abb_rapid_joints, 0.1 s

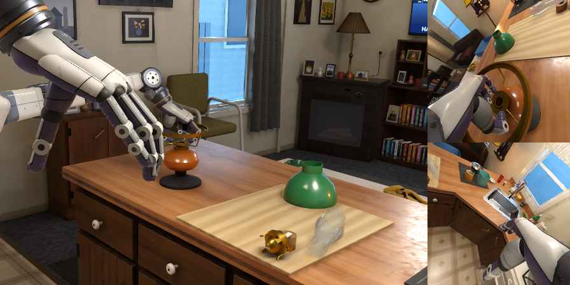R joints 2 124 27 110 112 -69 34, 459 -335 1294, 0 0 -100, 100 0 0, 96, tips 15 -12 123, 21 106 124, 4 106 125, -13 107 122, -28 104 102. L joints 66 79 -53 50 99 -67 -38, 511 719 1040, -1 2 -100, -100 6 1, 29, tips 16 -18 108, 16 -79 108, 7 -45 63, -10 -43 56, -21 -42 51. Torso joints 720. Base. Camera 566 -842 1449, 3 97 -25, 100 -2 3
T_ROB_R: MoveAbsJ [1.6,123.6,26.8,110.2,112.0,-69.2,34.0], vmax, fine, tool0;
T_ROB_R: g_MoveTo 96.0;
T_ROB_R: Set_thumb [14.9,-12.0,123.1];
T_ROB_R: Set_index [21.1,105.6,124.2];
T_ROB_R: Set_middle [3.9,106.3,125.3];
T_ROB_R: Set_ring [-12.5,106.7,121.6];
T_ROB_R: Set_little [-28.1,104.4,102.2];
T_ROB_L: MoveAbsJ [65.9,79.4,-53.1,50.5,99.0,-66.9,-37.8], vmax, fine, tool0;
T_ROB_L: g_MoveTo 29.1;
T_ROB_L: Set_thumb [16.0,-17.7,107.9];
T_ROB_L: Set_index [16.1,-78.6,108.1];
T_ROB_L: Set_middle [6.9,-45.1,63.2];
T_ROB_L: Set_ring [-9.7,-43.2,56.2];
T_ROB_L: Set_little [-21.5,-41.9,51.0];
Set_torso [720.0];
Set_base [0.0,0.0,0.0];

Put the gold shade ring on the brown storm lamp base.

T_ROB_R: MoveAbsJ [1.6,123.6,26.8,110.3,112.0,-69.3,33.9], vmax, fine, tool0;
T_ROB_L: MoveAbsJ [64.5,79.6,-53.2,50.8,100.1,-65.6,-38.1], vmax, fine, tool0;
T_ROB_L: g_MoveTo 13.7;
T_ROB_L: Set_thumb [18.7,-33.7,101.9];
T_ROB_L: Set_index [17.8,-60.6,102.2];
T_ROB_L: Set_middle [6.9,-45.1,62.4];
T_ROB_L: Set_ring [-9.8,-43.3,56.0];
T_ROB_L: Set_little [-21.1,-41.9,50.9];
